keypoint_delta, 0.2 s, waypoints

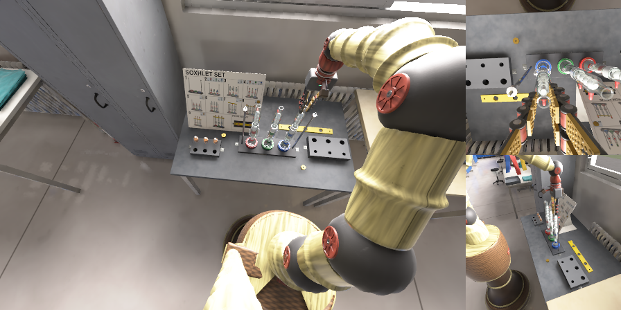R 314 623 512, 0 100 0, -99 0 10, 19. Base. Camera 1736, 0 91 42, 100 0 0

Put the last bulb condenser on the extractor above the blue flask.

R500510500495500501505500499 B501500500
